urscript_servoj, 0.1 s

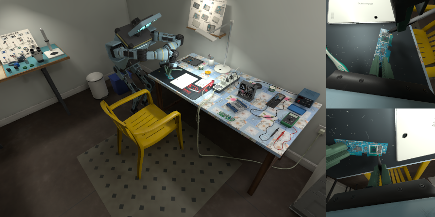R joints 131 -4 -103 60 94 -105 161, 569 -29 60, -7 -40 -91, 99 -16 0, 8. L joints 117 33 -97 127 39 -72 -105, 497 41 21, 57 -29 -77, -46 -89 0, 10. Torso joints 274. Base. Camera 1619 -1244 1035, -52 54 -66, 76 65 -6
servoj([2.2882, -0.0664, -1.7927, 1.0463, 1.6419, -1.8273, 2.8080]) # right
rq_move(235) # right
servoj([2.0386, 0.5778, -1.6900, 2.2200, 0.6836, -1.2596, -1.8278]) # left
rq_move(231) # left
set_torso([0.274])
set_base([0.000, 0.000, 0.0000])

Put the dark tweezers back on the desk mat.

servoj([2.3169, -0.0634, -1.8045, 1.0557, 1.6722, -1.8248, 2.7897]) # right
rq_move(255) # right
servoj([2.0543, 0.5771, -1.6812, 2.2253, 0.7083, -1.2688, -1.8310]) # left
set_torso([0.273])
set_base([0.000, 0.000, -0.0001])
